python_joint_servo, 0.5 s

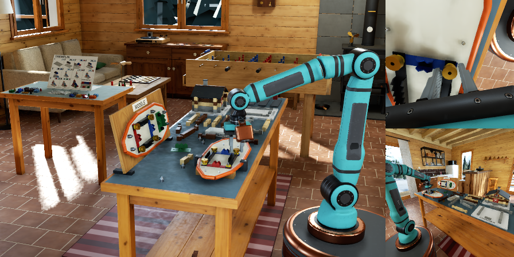R joints 1 -9 119 0 69 -91, 547 -9 63, 1 0 -100, -100 1 -1, 34. Base. Camera 965 1904 735, -11 -95 -28, -99 12 0
arm.servo_j([0.019, -0.156, 2.079, 0.000, 1.210, -1.582])
arm.gripper.move(0.034)
base.move(0.000, 0.000, 0.000)

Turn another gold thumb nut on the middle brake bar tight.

arm.servo_j([0.019, -0.150, 2.074, 0.002, 1.219, -1.974])
arm.gripper.move(0.000)
